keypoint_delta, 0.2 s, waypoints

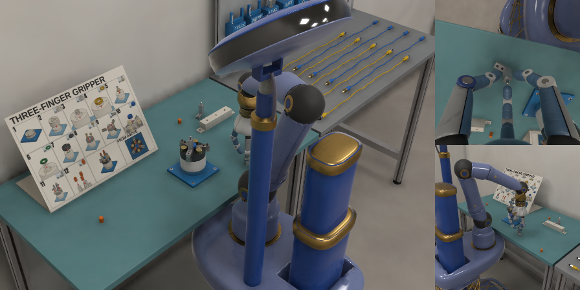R 104 1118 1430, 0 100 0, -89 0 -47, 27, tips 0 -22 146, 19 11 147, -19 11 147. Base. Camera 1170, 1 61 80, 100 -1 0

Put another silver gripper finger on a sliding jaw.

R500504499495501498505501505t500503501i496498500m504499500 B500500500
